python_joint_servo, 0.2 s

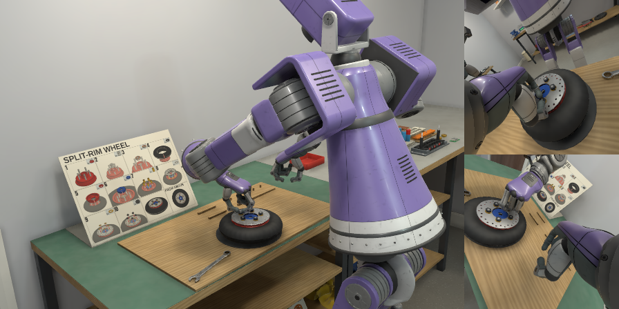R joints 43 68 -61 130 34 -51 38, 356 -177 121, -1 0 -100, 87 50 -1, 9, tips 17 30 106, 18 64 108, 6 43 74, -10 40 66. L joints 69 10 -73 53 97 -98 -114, 387 12 67, -13 -4 -99, 89 43 -14, 2, tips 17 -34 106, 18 -58 108, 7 -45 63, -10 -43 56. Torso joints 516. Base. Camera -591 967 709, 69 -65 -31, -70 -71 -5
right.servo_j([0.748, 1.181, -1.064, 2.272, 0.600, -0.892, 0.670])
right.gripper.move(0.009)
right.move_thumb(0.017, 0.030, 0.106)
right.move_index(0.018, 0.064, 0.108)
right.move_middle(0.006, 0.043, 0.074)
right.move_ring(-0.010, 0.040, 0.066)
left.servo_j([1.203, 0.169, -1.266, 0.923, 1.697, -1.709, -1.994])
left.gripper.move(0.002)
left.move_thumb(0.017, -0.034, 0.106)
left.move_index(0.018, -0.058, 0.108)
left.move_middle(0.007, -0.045, 0.063)
left.move_ring(-0.010, -0.043, 0.056)
torso.move(0.516)
base.move(0.000, 0.000, 0.000)

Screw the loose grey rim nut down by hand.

right.servo_j([0.747, 1.180, -1.065, 2.270, 0.599, -0.891, 0.670])
right.move_thumb(0.017, 0.030, 0.107)
right.move_middle(0.006, 0.043, 0.073)
right.move_ring(-0.010, 0.040, 0.065)
left.servo_j([1.129, 0.321, -1.210, 1.135, 1.725, -1.482, -1.599])
left.gripper.move(0.004)
left.move_thumb(0.017, -0.033, 0.106)
left.move_index(0.018, -0.060, 0.108)
left.move_ring(-0.010, -0.042, 0.056)
